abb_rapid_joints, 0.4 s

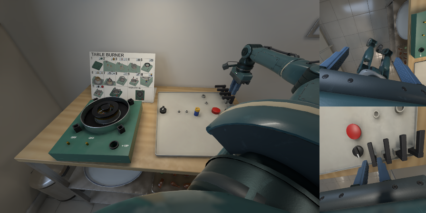R joints 75 98 -78 61 94 -89 -86, 257 -735 971, 2 1 -100, 75 -67 1, 22. L joints 155 57 -116 116 -47 104 -104, 309 251 1210, 0 0 -100, 34 -94 0, 110. Torso joints 397. Base. Head -41 40. Camera 93 -56 1334, 58 -50 -64, -65 -76 0
T_ROB_R: MoveAbsJ [75.4,98.2,-77.7,60.6,93.8,-88.8,-85.7], vmax, fine, tool0;
T_ROB_R: g_MoveTo 22.0;
T_ROB_L: MoveAbsJ [155.4,57.4,-116.2,115.9,-47.5,103.8,-104.4], vmax, fine, tool0;
T_ROB_L: g_MoveTo 110.0;
Set_torso [396.6];
Set_base [0.0,0.0,0.0];
Set_head [-40.9,39.9];

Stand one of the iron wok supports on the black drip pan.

T_ROB_R: MoveAbsJ [75.1,97.8,-78.0,59.9,93.9,-88.0,-86.1], vmax, fine, tool0;
